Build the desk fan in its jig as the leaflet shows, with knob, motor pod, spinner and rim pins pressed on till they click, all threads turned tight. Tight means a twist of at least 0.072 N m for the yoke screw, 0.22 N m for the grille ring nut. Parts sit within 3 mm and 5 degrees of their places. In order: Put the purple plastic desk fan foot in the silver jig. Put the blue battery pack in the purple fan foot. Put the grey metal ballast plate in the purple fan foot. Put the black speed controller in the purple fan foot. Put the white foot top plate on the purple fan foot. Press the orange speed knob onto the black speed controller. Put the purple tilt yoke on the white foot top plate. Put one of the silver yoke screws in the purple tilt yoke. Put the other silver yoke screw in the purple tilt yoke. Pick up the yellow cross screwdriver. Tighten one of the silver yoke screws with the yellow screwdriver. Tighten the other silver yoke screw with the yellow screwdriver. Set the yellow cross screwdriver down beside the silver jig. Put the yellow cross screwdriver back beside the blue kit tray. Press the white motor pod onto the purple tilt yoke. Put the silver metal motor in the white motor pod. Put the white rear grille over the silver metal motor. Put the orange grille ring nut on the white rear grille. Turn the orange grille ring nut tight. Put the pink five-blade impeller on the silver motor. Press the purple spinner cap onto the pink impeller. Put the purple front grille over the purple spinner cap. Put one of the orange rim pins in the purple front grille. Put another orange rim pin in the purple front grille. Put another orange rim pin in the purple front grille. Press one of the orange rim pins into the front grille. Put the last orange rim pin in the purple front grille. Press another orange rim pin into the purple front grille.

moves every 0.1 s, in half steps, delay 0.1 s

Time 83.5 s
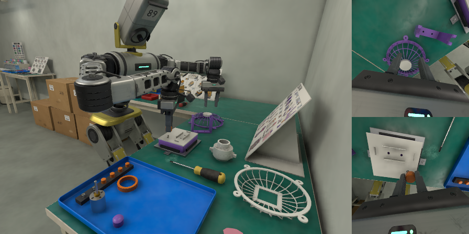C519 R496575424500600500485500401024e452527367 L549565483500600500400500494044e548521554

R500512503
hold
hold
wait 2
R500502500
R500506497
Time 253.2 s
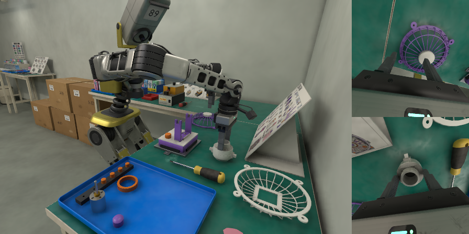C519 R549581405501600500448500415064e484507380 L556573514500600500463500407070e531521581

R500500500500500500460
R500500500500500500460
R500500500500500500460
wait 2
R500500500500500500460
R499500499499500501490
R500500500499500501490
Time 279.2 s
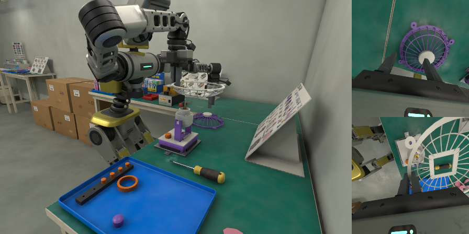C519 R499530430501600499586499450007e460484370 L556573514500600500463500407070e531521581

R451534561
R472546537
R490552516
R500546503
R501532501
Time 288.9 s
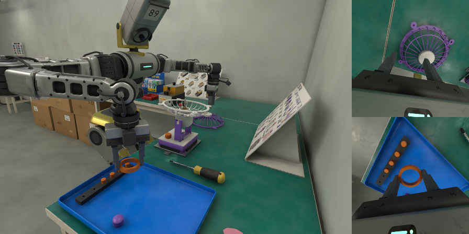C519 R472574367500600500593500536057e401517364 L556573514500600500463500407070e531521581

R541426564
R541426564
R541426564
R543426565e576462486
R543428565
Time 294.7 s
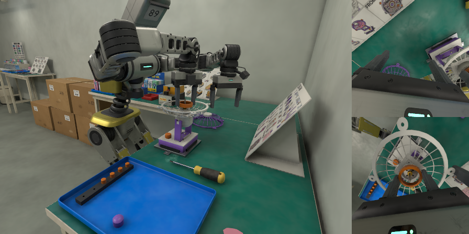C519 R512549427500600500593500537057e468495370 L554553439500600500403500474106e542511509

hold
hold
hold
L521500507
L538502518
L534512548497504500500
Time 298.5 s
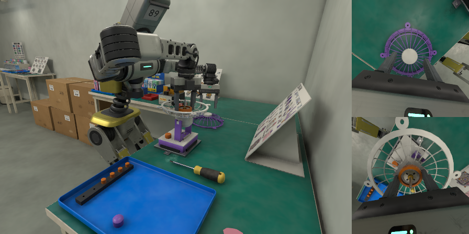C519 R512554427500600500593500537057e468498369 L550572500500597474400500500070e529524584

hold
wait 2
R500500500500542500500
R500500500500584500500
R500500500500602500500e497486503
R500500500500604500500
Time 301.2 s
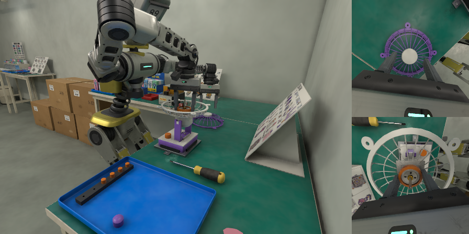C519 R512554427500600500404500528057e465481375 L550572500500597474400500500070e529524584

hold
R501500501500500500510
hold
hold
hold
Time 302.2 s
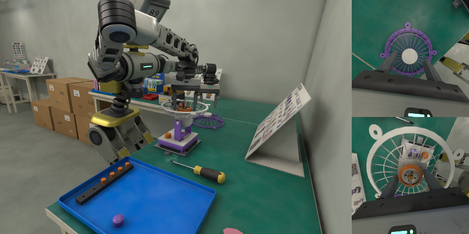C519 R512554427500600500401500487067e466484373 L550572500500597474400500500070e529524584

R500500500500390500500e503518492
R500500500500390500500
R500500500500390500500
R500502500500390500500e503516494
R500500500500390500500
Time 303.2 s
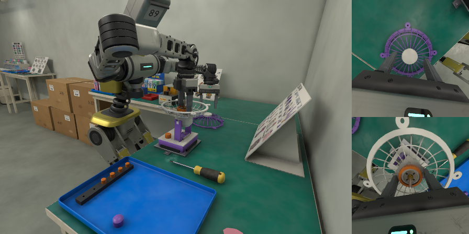C519 R512554427500600500555500417067e468494370 L550572500500597474400500500070e529524584

R500500500500390500500e503510497
R500500500500390500500
R500500500499390499500
R500500500499390499500e503510500
R500500500500390500500
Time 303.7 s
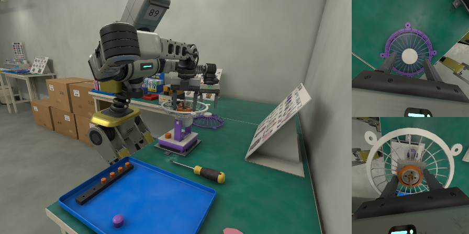C519 R512554427500600500600500503067e468497369 L550572500500597474400500500070e529524584

R500500500500390500500
R500500500500390500500e501512496
R500500500500390500500
R500500500500390500500
R500500500500390500500e501510499
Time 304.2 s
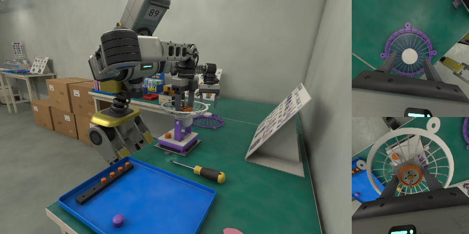C519 R512554427500600500550500586067e469501369 L550572500500597474400500500070e529524584

R500500500500390500500
R500500500500390500500
R500500500500390500500e501508499
R500500500500398500500
R500500500500436500500
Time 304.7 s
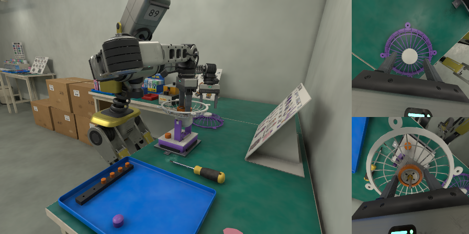C519 R512554427500600500454500589067e470503369 L550572500500597474400500500070e529524584

R500500500500476500500
hold
R500500500500500500460
R500500500500500500460
R500500500500500500460
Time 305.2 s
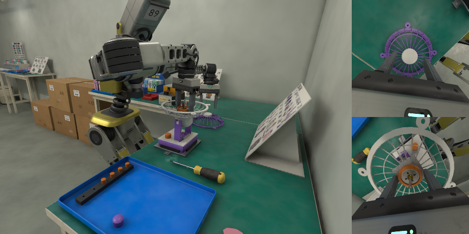C519 R512554427500600500437500578056e470504369 L550572500500597474400500500070e529524584

R500500500500502500490
R500500500500508500490
R500500500500546500490
R500502500500586500500e497490500
R500502500500608500500
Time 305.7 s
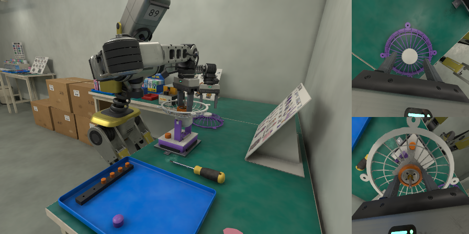C519 R512554427500600500466500594056e470503369 L550572500500597474400500500070e529524584

R500502500500612500500
R500502500500612500500e497484503
R500502500500610500500
R500502500500610500500
R500502500500612500500
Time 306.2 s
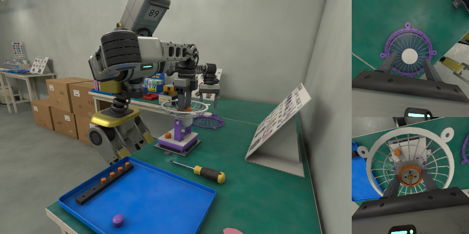C519 R512554427500600500562500578056e469500369 L550572500500597474400500500070e529524584

R500502500500612500500e497486503
R500502500500612500500
R500502500500612500500
R500502500500612500500e499484504
R501502501500612500500
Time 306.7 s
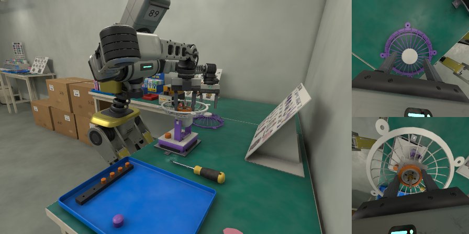C519 R512554427500600500599500487056e468496370 L550572500500597474400500500070e529524584

R501502501500612500500
R500502500500612500500
R500502500500610500500e496482504
R501502501500610500500
R501502501500612500500
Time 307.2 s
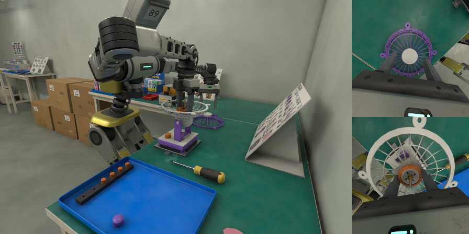C519 R512555427500600500540500409056e467492371 L549572500500597474400500500070e529524584

R500502500500612500500
R500502500500612500500e497482506
R500502500500612500500
R500502500500612500500
R500502500500612500500e497482506
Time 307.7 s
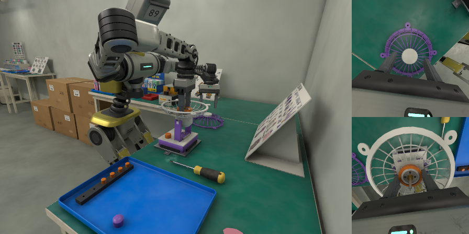C519 R512555427500600500442500418056e467489372 L550572500500597474400500500070e529524584

R500502500500612500500
R500502500500610500500
R501502499500610500500e496482507
R500502500500612500500
R500502500500606500500e496476510
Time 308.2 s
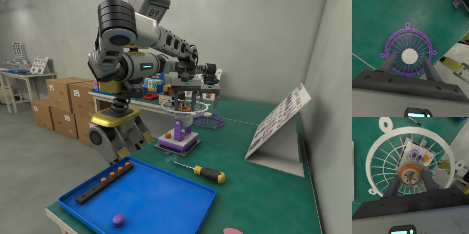C519 R512555427500600500400500507056e466484374 L549572501500597474400500500070e529524584

R500500500500566500500
R500500500500524500500
hold
hold
R500500500500500500511
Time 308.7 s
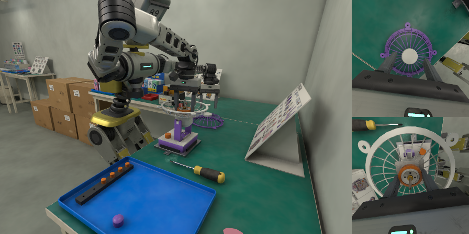C519 R512555427500600500407500536056e466481375 L550572500500597474400500500070e529524584

hold
hold
hold
R500500500500492500500
R500500500500454500500
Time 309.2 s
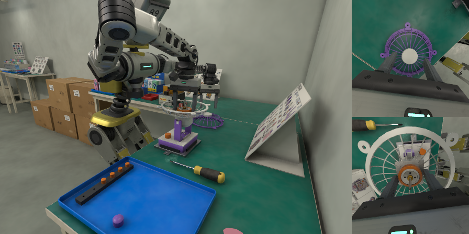C519 R512555427500600500406500534067e466481375 L550572500500597474400500500070e529524584

R500500500500414500500
R500502500500396500500e501520490
R500500500500392500500
R500500500500390500500
R501500499500390500500e501516493
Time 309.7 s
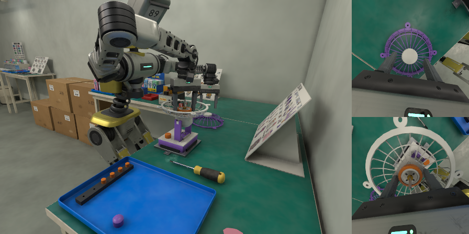C519 R512555427500600500415500447067e467487372 L550572500500597474400500500070e529524584

R500500500500390500500
R500500500500390500500
R500502500500390500500e503514494
R500500500500390500500
R500500500500390500500
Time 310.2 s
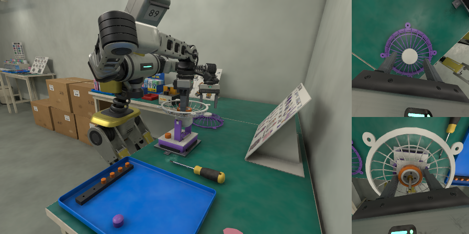C519 R512555427500600500500500400067e467491371 L550572500500597474400500500070e529524584

R500500500500390500500
R500500500500390500500e501512496
R500500500500390500500
R500500500500390500500
R500500500500390500500e501512496
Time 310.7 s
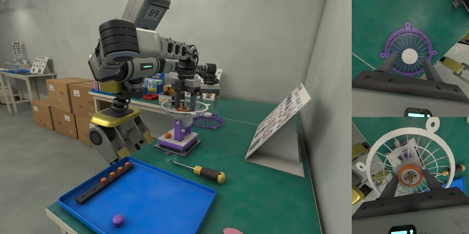C519 R512555427500600500585500447067e468496370 L550572500500597474400500500070e529524584

R500500500499390499500
R500500500499390499500
R500500500500390500500e501508499
R500500500500390500500
R500500500500390500500
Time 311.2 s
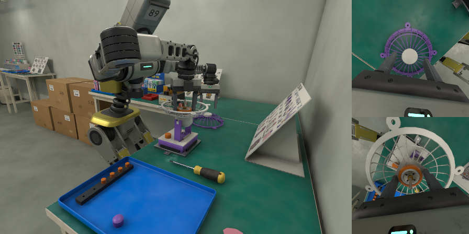C519 R512555427500600500590500544067e469498369 L550572500500597474400500500070e529524584

R500500500500390500500
R500500500500390500500e501508499
R500500500500390500500
R500500500500390500500
R500500500501392499500e500512497
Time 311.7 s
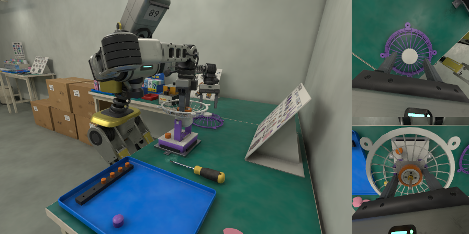C519 R512555427500600500510500600067e469502369 L550572500500597474400500500070e529524584

R500500500501392499500
R500500500500398500500
R500502500500434500500
R501500501500474500500
R500500500
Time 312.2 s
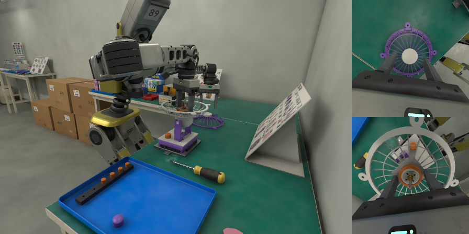C519 R512555427500600500444500583067e470505368 L550572500500597474400500500070e529524584

R500500500500502500460
R500500500500502500460e497490500
R500500500500500500460e499492501
R500500500500500500490
R500500500500508500490
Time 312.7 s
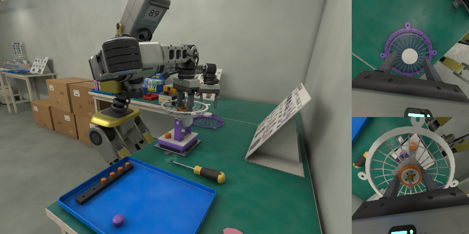C519 R512555427500600500444500583056e470504369 L550572500500597474400500500070e529524584

R500500500500546500490
R500500500500586500500
R500500500500606500500e499488501
R500500500500608500500
R500500500500608500500
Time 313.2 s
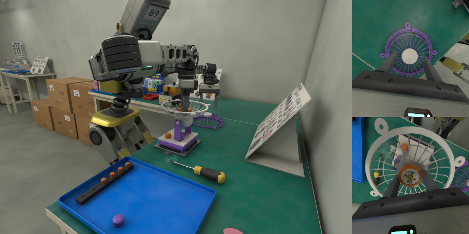C519 R512555427500600500513500599056e469502369 L550572500500597474400500500070e529524584

R500500500500610500500e497484503
R500500500500610500500
R500500500500610500500
R500500500500610500500
R500500500500610500500e500484506
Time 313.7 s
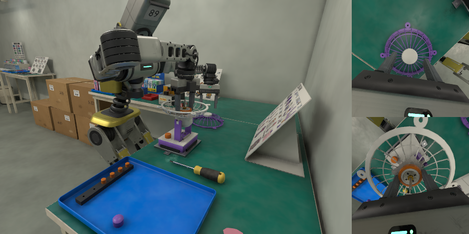C519 R512555427501600500591500542056e469499369 L550572500500597474400500500070e529524584

R500500500501610501500
R501500501501610501500
R501500501500610500500e500484506
R501500501500610500500
R500500500501610501500
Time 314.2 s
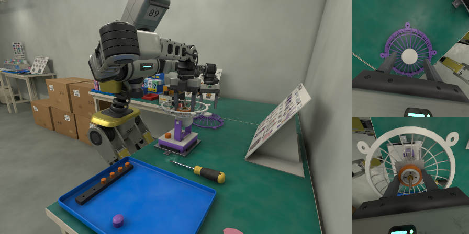C519 R512555427500600499584499445056e468495370 L550572500500597474400500500070e529524584

R501500501501610501500e497486503
R501500501500610500500
R501500501500610500500
R500500500501610499500e496484504
R500500500501610499500
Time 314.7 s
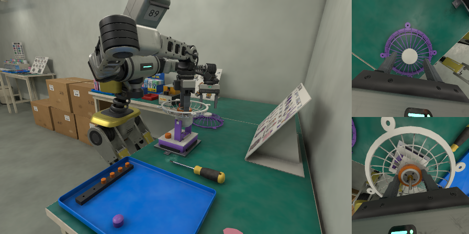C519 R512555427500600499498499400056e467491371 L550572500500597474400500500070e529524584

R500500500500610500500
R500500500501610501500e497484506
R500500500501610499500
R500500500500610500500
R500500500500610500500e496480507
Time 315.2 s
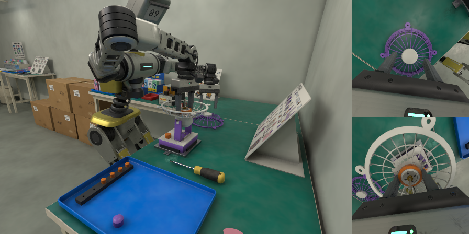C519 R512555427500600500414500449056e467487372 L550572500500597474400500500070e529524584

R500500500501610499500
R500500500500610500500
R500500500500602500500e497480508
R500500500500566500500
hold
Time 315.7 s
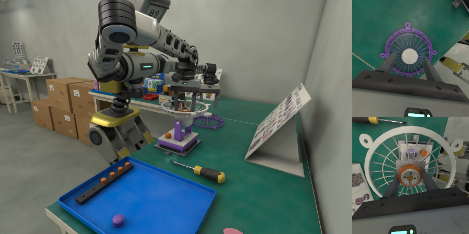C519 R512555427500600500406500534056e466482374 L550572500500597474400500500070e529524584

R500500500500504500500
hold
R500500500500500500510
hold
hold
hold
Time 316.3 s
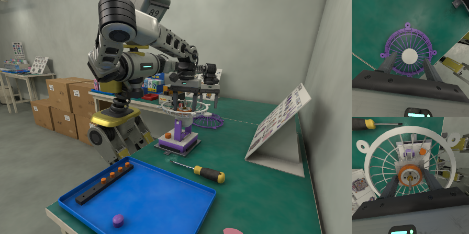C519 R512555427500600500406500535066e466482374 L550572500500597474400500500070e529524584

R500500500500492500500
R500500500500456500500
R500500500500414500500
R500500500500394500500e503518492
R499500499500390500500
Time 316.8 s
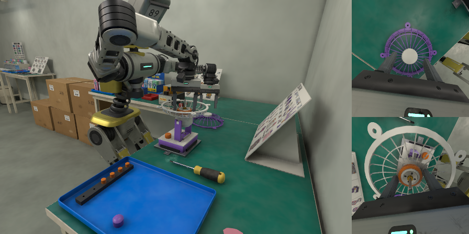C519 R512555427500600500401500484066e467485373 L550572500500597474400500500070e529524584

R500500500500390500500
R500500500500390500500e501516493
R500500500500392500500
R500500500500390500500
R500500500500390500500e503516494
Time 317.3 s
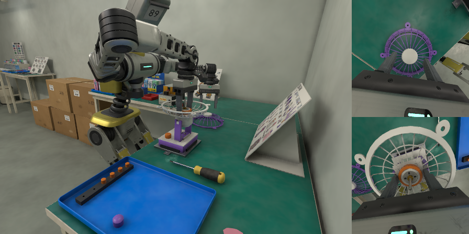C519 R512555427500600500461500408066e467491371 L550572500500597474400500500070e529524584

R500500500500390500500
R500500500500390500500e501510496
R500500500500390500500
R500500500500390500500
R500500500500392500500e501514496
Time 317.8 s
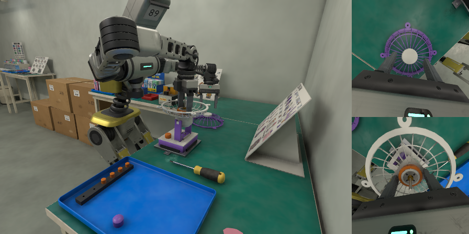C519 R512555427500600500558500418066e468494370 L550572500500597474400500500070e529524584

R500500500500392500500
R500500500500390500500
R500500500500390500500e501508499
R500500500500390500500
R500500500501390499500
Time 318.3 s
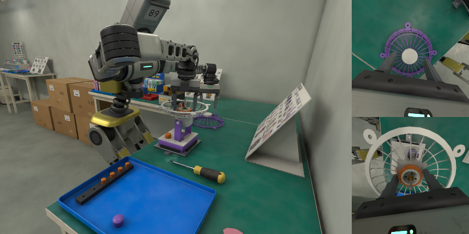C519 R512555427500600500600500505066e469497370 L550572500500597474400500500070e529524584

R500500500500390500500e501514496
R500500500500390500500
R501500501500398500500e503506500
R500500500500436500500
R500500500499476499500
